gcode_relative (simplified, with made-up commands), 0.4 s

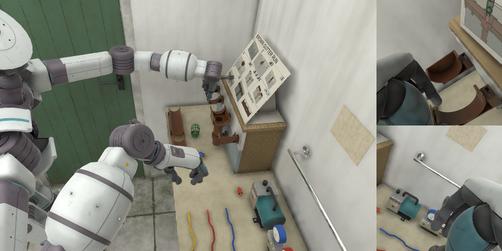R 470 -464 497, 10 2 -99, 95 -31 9, 24, tips 21 36 153, 34 80 154, 9 80 154. L 917 151 276, -4 3 -100, -31 -95 -2, 19, tips 22 -30 153, 23 -86 155, 9 -54 91. Base. Camera 239 -914 1161, 35 66 -66, 89 -45 2

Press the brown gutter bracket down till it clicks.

T2 G91 G1 X24.6 Y-21.7 Z23.6 A-3.3 B-8.5 C-0.6 S18.6
T2 M100 (middle) -0.2 0.0 0.9
